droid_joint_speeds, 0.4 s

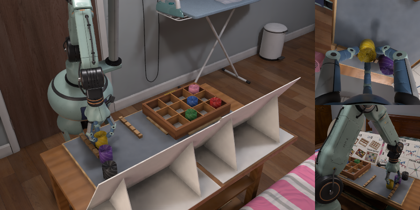R joints 19 16 116 5 39 -15, 381 -136 70, 0 0 -100, 99 -13 0, 44, tips 0 -30 146, 26 15 146, -26 15 146. Torso joints 221. Base. Camera 1299 -524 869, -67 48 -56, 59 80 -1

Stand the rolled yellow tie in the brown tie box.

[-0.01, -0.17, -0.06, -0.02, 0.23, 0.04, 0.80, 0.000, 0.000, 0.000, 0.000, 0.000, 0.000, 0.000, 0.000, 0.000, 0.000, 0.000, 0.000, 0.000]
